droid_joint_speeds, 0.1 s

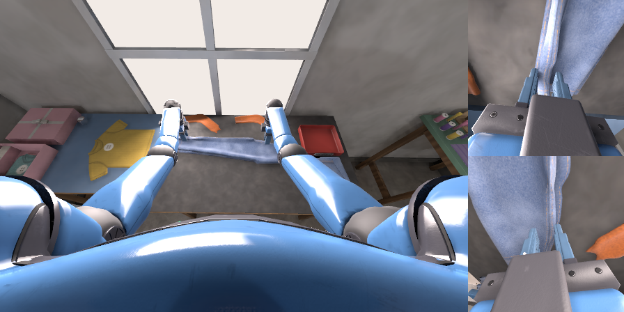R joints -2 42 43 1 -97 -88, 612 -196 41, -22 0 -98, 98 -1 -22, 29. L joints 8 42 43 0 -89 -98, 638 295 38, -8 -1 -100, -100 0 8, 28. Torso joints 668. Base. Head 0 62. Camera 94 0 815, 47 0 -88, 0 -100 0

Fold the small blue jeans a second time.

[0.00, -0.04, 0.15, -0.01, 0.12, 0.00, 0.70, 0.01, -0.03, 0.10, 0.03, 0.16, -0.01, 0.70, 0.000, 0.000, 0.000, 0.00, 0.00, 0.00]
